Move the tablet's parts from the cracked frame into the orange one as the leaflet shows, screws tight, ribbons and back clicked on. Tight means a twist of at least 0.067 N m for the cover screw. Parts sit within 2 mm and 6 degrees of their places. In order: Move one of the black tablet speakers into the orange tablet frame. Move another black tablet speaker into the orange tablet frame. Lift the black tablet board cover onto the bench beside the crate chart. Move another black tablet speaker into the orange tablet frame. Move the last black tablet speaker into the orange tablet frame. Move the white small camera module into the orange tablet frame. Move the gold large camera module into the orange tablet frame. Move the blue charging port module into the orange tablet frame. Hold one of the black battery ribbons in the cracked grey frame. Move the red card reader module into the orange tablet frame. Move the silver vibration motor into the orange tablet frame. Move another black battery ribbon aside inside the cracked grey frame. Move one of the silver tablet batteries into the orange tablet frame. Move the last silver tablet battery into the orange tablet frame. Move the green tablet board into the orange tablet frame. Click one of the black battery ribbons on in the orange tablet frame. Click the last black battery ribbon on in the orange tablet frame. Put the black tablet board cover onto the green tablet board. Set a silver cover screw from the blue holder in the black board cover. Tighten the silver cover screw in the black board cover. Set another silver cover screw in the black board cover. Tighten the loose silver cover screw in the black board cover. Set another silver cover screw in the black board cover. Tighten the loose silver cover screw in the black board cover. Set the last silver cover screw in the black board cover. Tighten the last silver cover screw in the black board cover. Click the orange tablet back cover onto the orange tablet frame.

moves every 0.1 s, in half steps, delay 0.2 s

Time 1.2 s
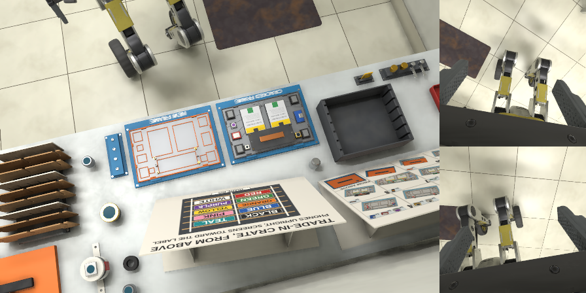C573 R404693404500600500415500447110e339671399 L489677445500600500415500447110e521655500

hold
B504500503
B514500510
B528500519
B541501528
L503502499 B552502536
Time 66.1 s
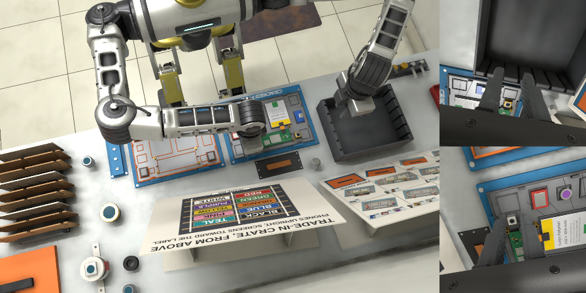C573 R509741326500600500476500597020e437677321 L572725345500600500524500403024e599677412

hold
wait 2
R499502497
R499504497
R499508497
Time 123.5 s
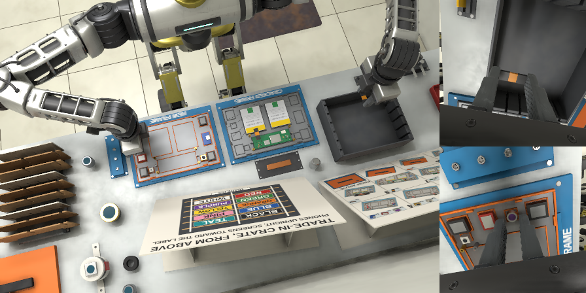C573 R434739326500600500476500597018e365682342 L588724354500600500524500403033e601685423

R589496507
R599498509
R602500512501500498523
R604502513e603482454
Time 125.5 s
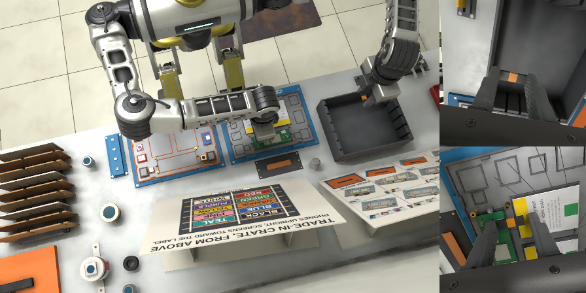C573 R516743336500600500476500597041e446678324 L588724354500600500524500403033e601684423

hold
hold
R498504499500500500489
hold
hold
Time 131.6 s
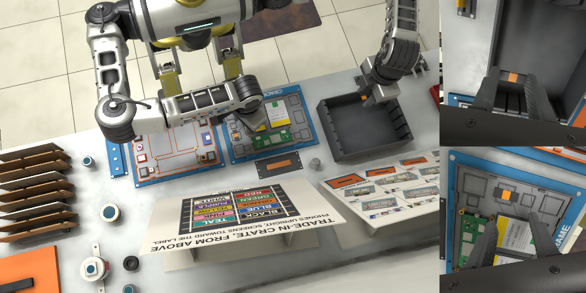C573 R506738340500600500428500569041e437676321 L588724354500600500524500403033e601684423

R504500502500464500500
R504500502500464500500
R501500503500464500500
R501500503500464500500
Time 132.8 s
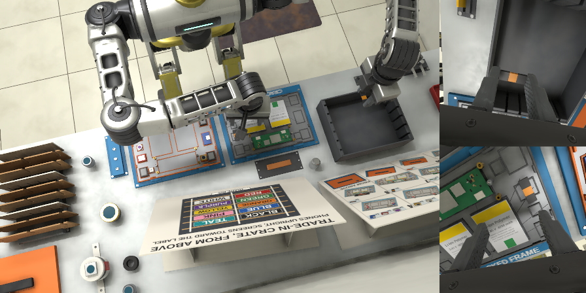C573 R508738342500600500401500490065e439680321 L588724354500600500524500403033e601684423

R519516521500482500500
R525530528
R519530521
R508522508
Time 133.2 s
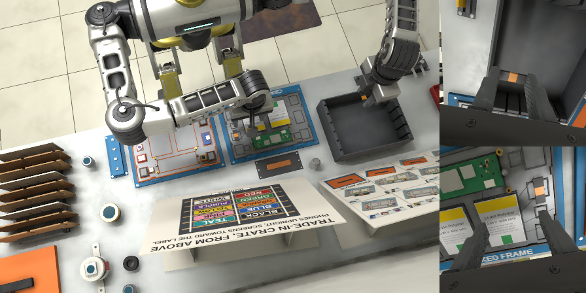C573 R511740346500600501403500476065e444682322 L588724354500600500524500403033e601684423

R502514501
R500510500
hold
hold
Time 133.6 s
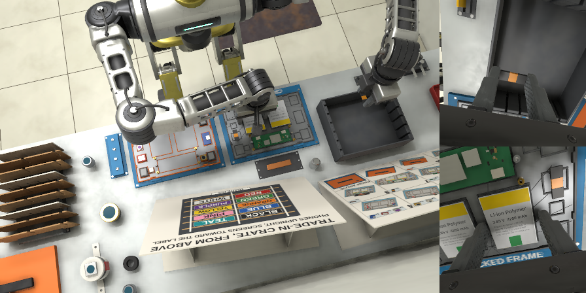C573 R513745347500600501403500476065e445684322 L588724354500600500524500403033e601684423

R500500500
hold
hold
R500500500500500500488
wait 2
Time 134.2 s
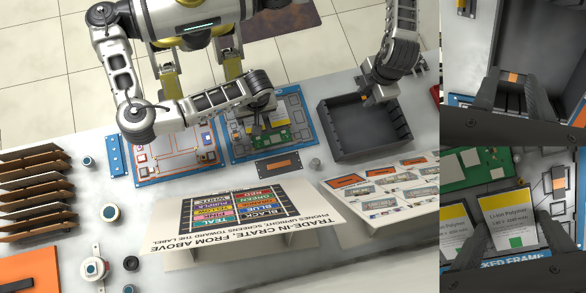C573 R513745348501600501403501476058e445684322 L588724354500600500524500403033e601684423

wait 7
R498496499
R496490498
R492478499
R486468498
R473464492e472474494
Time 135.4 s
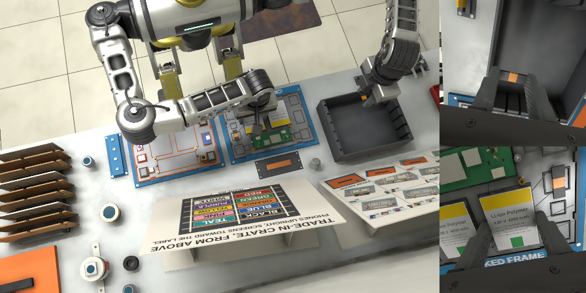C573 R513743347500600500403500476057e445683322 L588724354500600500524500403033e601684423

R458468486
R446482485
R435494484
R422498483
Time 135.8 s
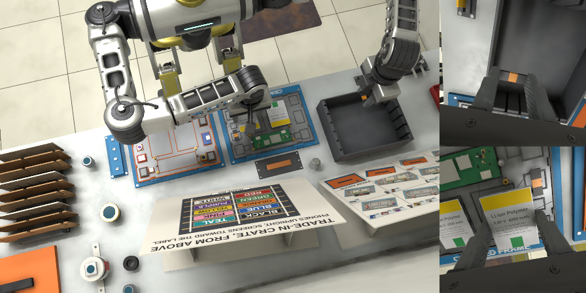C573 R506737345500600500403500476057e436679320 L588724354500600500524500403033e601684423

R410500482
R400502480
R396502478
R395502475
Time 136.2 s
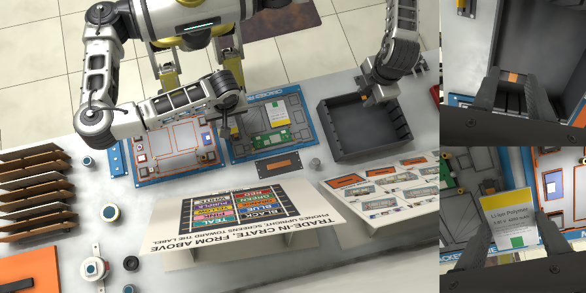C573 R488736342501600500403501476057e416679318 L588724354500600500524500403033e601684424

R397502476e388502525
R402500479
R410498480
R423500481
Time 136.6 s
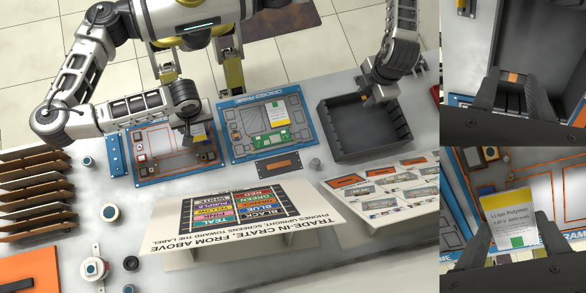C573 R466737337501600500403501476057e392681323 L588724354500600500524500403033e601684424

R436502482
R446510485
R456520487
R473524492
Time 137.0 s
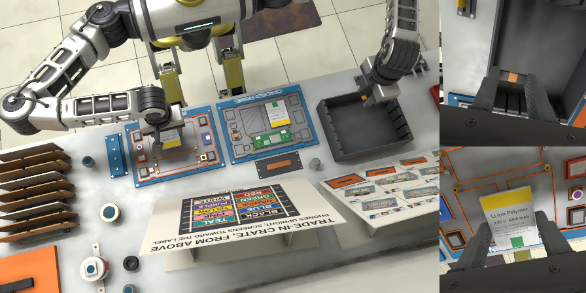C573 R450737333500600500403501476057e376684331 L588724354500600500524500403033e601684424

R488520497
R496514498
R498508499
R500504500
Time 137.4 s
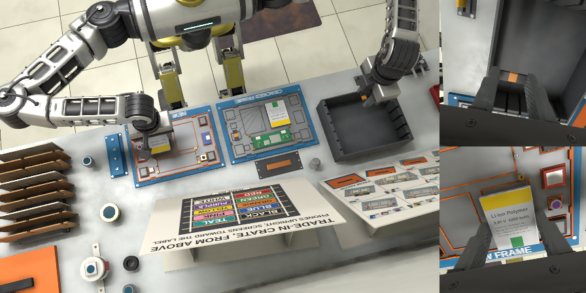C573 R445742331500600500403500476057e373686333 L588724354500600500524500403033e601684424

hold
hold
hold
R503500499
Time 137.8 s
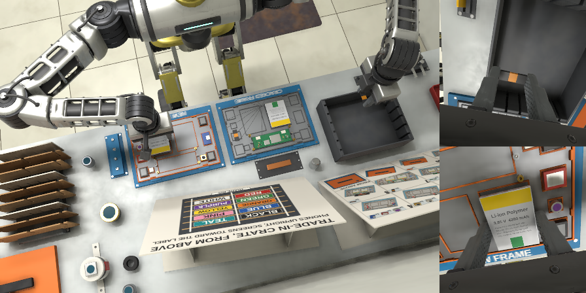C573 R445743331500600501403500476057e373686333 L588724354500600500524500403033e601684424

R503502497
R503504497
R503504499
R502504501
hold
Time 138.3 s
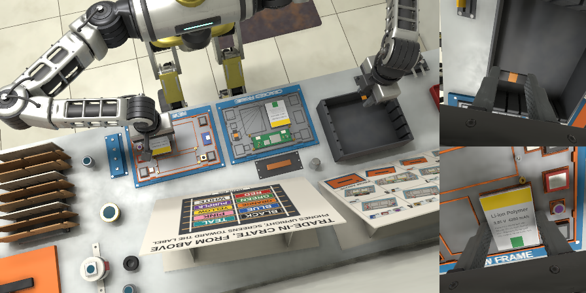C573 R445743331500600501403500476057e373687333 L588724354500600500524500403033e601684424

hold
R500500500
hold
hold
R500500500
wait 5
R498500499
hold
hold
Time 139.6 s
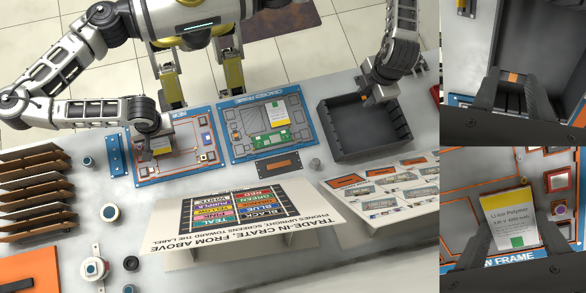C573 R446744331500600501403500476057e373687333 L588724354500600500524500403033e601684424

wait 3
R499502502
hold
hold
R500502500
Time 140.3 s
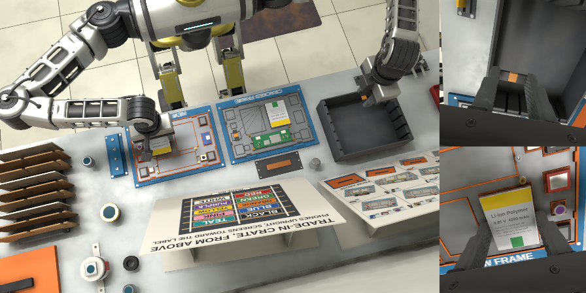C573 R445744331500600500403500476057e373687333 L588724354500600500524500403033e601684424

hold
R500502500
R500502500
hold
R499502502
hold
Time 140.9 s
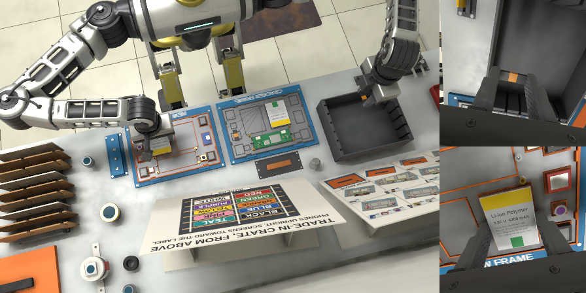C573 R445745331500600501403500476057e373687333 L588724354500600500524500403033e601684424

hold
hold
hold
R500500500
hold
hold
hold
R500500500500500500515
R500500500500500500507
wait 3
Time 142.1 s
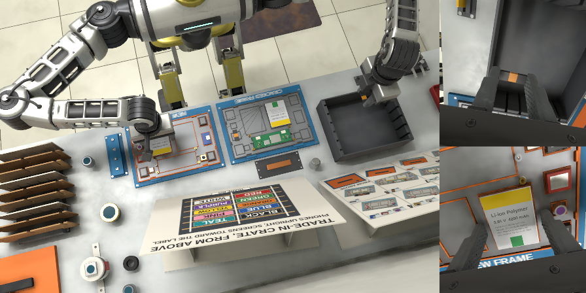C573 R445745331500600501403500476064e373687333 L588724354500600500524500403033e601684424

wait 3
R500494500
R500488500
R507476503
R519470506
R542474510
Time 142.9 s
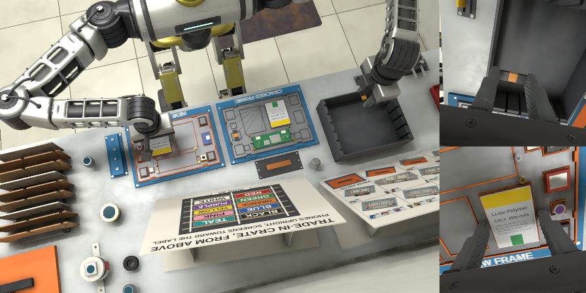C573 R445743331500600501403500476064e374686333 L588724354500600500524500403033e601684424

R560484513
R577492519
R589496522
R599498524e609484461
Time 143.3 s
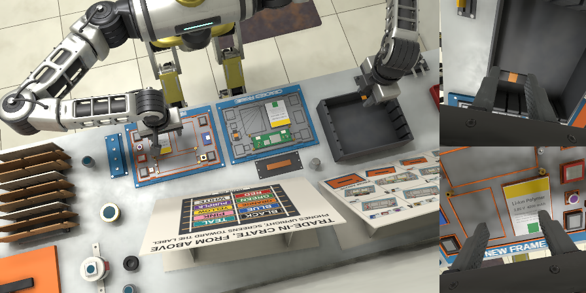C573 R455738334500600501403500476064e386683325 L588724354500600500524500403033e601684423

R604500526500500500504
R604500526
R603502528499500497497
R604500526
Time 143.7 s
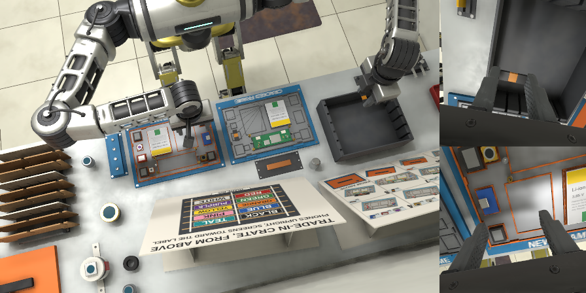C573 R477738339499600500403499476068e411681318 L588724354500600500524500403033e601684424

R605496525
R606496523
R607498521
R602500521
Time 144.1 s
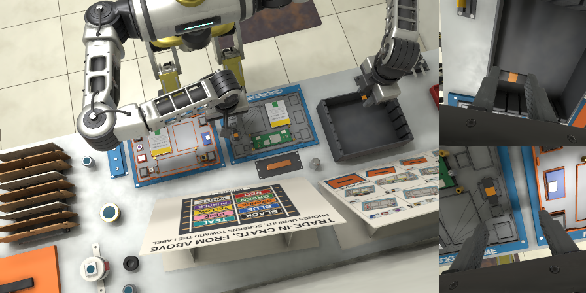C573 R499737345500600500403500476065e435681320 L588724354500600500524500403033e601684424

R596502521
R581502519
R568506515
R556518512
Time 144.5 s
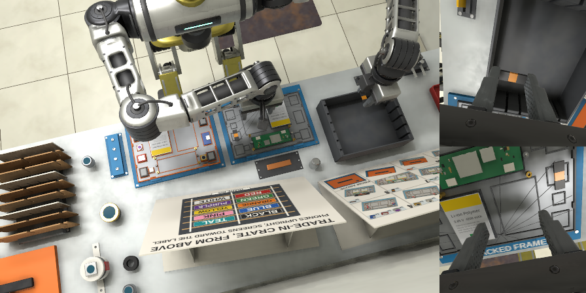C573 R520737349499600500403500476065e454681327 L588724354500600500524500403033e601684424

R545528507
R525528502
R509524500
R501518498500500500500
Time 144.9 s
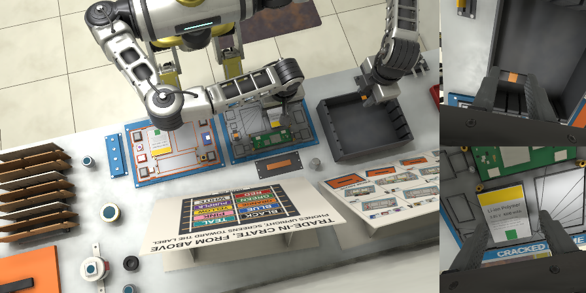C573 R532741352500600500403500476065e463684331 L588724354500600500524500403033e601684424

R501510498
R500504500
hold
hold
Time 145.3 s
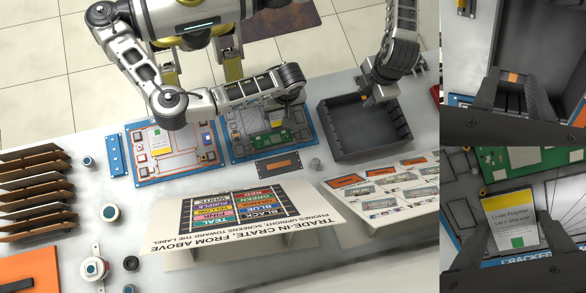C573 R532745352500600500403500476065e463686332 L588724354500600500524500403033e601684424

hold
R500500500500500500488
hold
hold
hold
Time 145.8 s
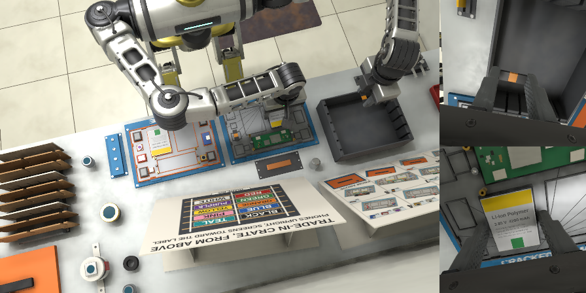C573 R532745352500600500403500476058e463686332 L588724354500600500524500403033e601684424

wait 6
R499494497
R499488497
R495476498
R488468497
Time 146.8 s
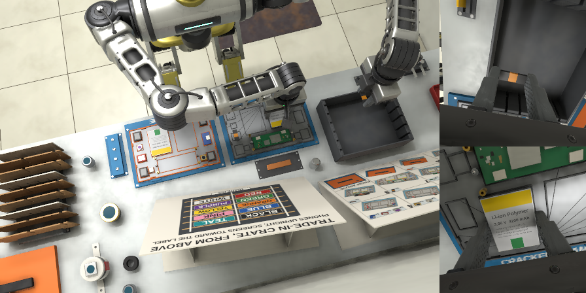C573 R532744351500600500403500476057e463685331 L588724354500600500524500403033e601684424

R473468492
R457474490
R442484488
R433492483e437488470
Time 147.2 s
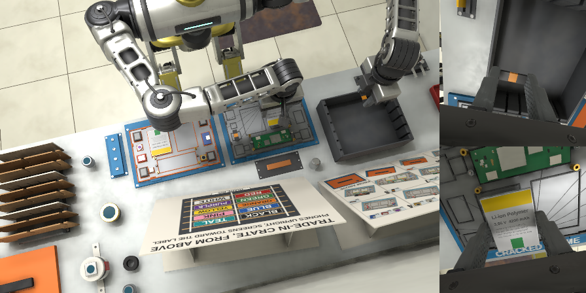C573 R525737350500600500403500476058e457682328 L588724354500600500524500403033e601684424

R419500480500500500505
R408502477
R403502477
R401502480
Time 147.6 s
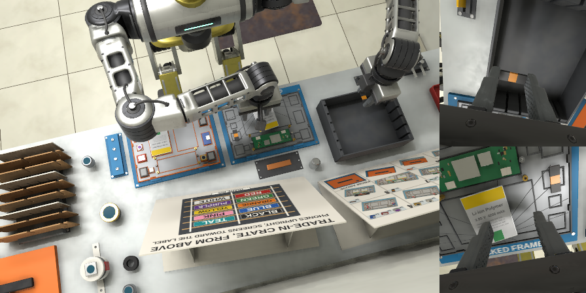C573 R507737345501600500403501476053e441680321 L588724354500600500524500403033e601684423

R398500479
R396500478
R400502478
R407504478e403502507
